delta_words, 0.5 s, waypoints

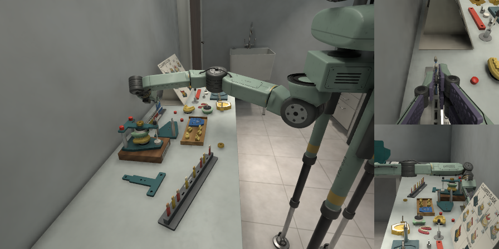R -205 404 1047, 16 62 77, 98 0 -20, 6. Base. Camera 503, -3 48 88, 100 5 0

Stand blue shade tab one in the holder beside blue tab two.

R down 13 away 1 close 6 B500500500
